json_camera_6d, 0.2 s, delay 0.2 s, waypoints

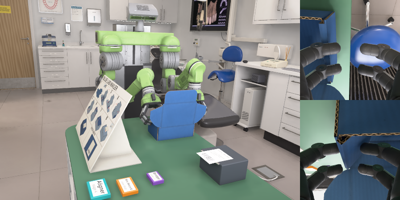R 26 113 1120, 19 92 -33, 94 -7 34, 25, tips 19 -19 131, 18 22 130, -18 20 130, -18 -20 130. L 217 94 1200, -1 99 17, 92 -6 38, 26, tips 18 21 131, 18 -21 131, -18 -20 130, -18 20 130. Base. Camera 1216, 3 -96 -27
{"right": {"position": [0.026, 0.113, 1.120], "rotation": [-0.295, 0.379, 0.877, 0.936, -0.069, 0.345], "gripper": 0.025, "thumb": [0.019, -0.019, 0.131], "index": [0.018, 0.022, 0.130], "middle": [-0.018, 0.020, 0.130], "ring": [-0.018, -0.020, 0.130]}, "left": {"position": [0.217, 0.094, 1.200], "rotation": [-0.382, -0.160, 0.910, 0.924, -0.055, 0.379], "gripper": 0.026, "thumb": [0.018, 0.021, 0.131], "index": [0.018, -0.021, 0.131], "middle": [-0.018, -0.020, 0.130], "ring": [-0.018, 0.020, 0.130]}, "base": [0.000, 0.000, 0.000]}

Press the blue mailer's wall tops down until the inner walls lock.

{"right": {"position": [0.025, 0.114, 1.120], "rotation": [-0.252, 0.570, 0.782, 0.935, -0.066, 0.349], "gripper": 0.023, "thumb": [0.019, -0.017, 0.131], "index": [0.018, 0.022, 0.130], "middle": [-0.018, 0.020, 0.130], "ring": [-0.018, -0.019, 0.130]}, "left": {"position": [0.218, 0.103, 1.205], "rotation": [-0.378, -0.162, 0.911, 0.926, -0.074, 0.371], "gripper": 0.028, "thumb": [0.018, 0.021, 0.130], "index": [0.018, -0.023, 0.134], "middle": [-0.018, -0.021, 0.130], "ring": [-0.018, 0.021, 0.130]}, "base": [0.000, 0.000, 0.000]}
